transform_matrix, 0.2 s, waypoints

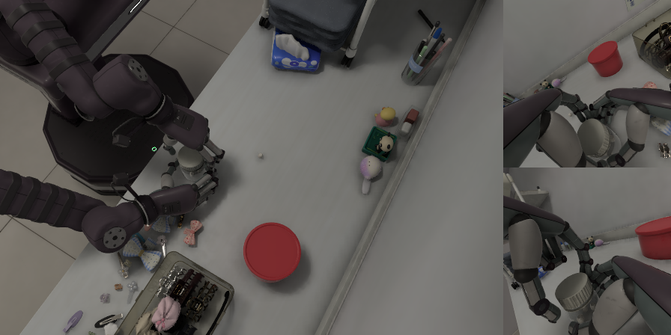R 560 -194 41, -26 84 -49, 93 35 10, 55, tips 15 7 140, 21 77 141, 4 76 141, -13 72 136, -27 71 121. L 559 -193 83, -1 -1 -100, -97 -22 2, 72, tips 15 2 140, 24 -85 141, 5 -87 141, -9 -32 70, -23 -32 63. Camera 846 -445 913, -17 33 -93, 86 51 2
right matrix: -0.255 0.933 -0.256 0.560 0.426 0.345 0.836 -0.194 0.868 0.104 -0.485 0.041; gripper: 0.055; thumb: 0.015 0.007 0.140; index: 0.021 0.077 0.141; middle: 0.004 0.076 0.141; ring: -0.013 0.072 0.136; little: -0.027 0.071 0.121
left matrix: 0.224 -0.975 -0.012 0.559 -0.975 -0.224 -0.014 -0.193 0.011 0.015 -1.000 0.083; gripper: 0.072; thumb: 0.015 0.002 0.140; index: 0.024 -0.085 0.141; middle: 0.005 -0.087 0.141; ring: -0.009 -0.032 0.070; little: -0.023 -0.032 0.063

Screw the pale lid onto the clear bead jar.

right matrix: -0.256 0.934 -0.250 0.560 0.427 0.341 0.837 -0.194 0.867 0.107 -0.486 0.040; gripper: 0.040; thumb: 0.014 0.023 0.138; index: 0.020 0.065 0.139; middle: 0.004 0.069 0.140; ring: -0.012 0.070 0.136
left matrix: 0.734 -0.679 0.000 0.559 -0.679 -0.734 -0.002 -0.194 0.002 0.001 -1.000 0.084; gripper: 0.073; index: 0.024 -0.086 0.141; middle: 0.006 -0.086 0.141; ring: -0.009 -0.032 0.069; little: -0.023 -0.032 0.062
